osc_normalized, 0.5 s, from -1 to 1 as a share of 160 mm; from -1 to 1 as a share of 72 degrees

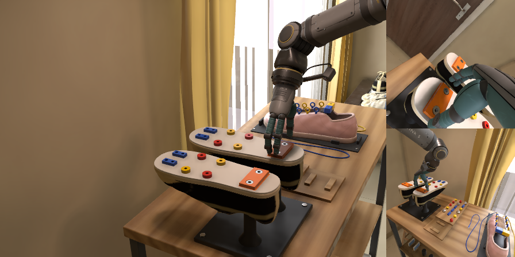R 453 49 183, -1 0 -100, 1 100 0, 75, tips 12 -5 104, 18 83 105, 4 83 105. Base. Camera 142 851 612, 50 -76 -42, -85 -53 -6

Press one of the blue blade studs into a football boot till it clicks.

[0.000, 0.000, 0.040, 0.000, 0.000, 0.000, -0.88, 0.000, 0.000, 0.000, 0.000, 0.000, 0.000, 0.000, 0.000, 0.000, 0.000, 0.000, 0.000]
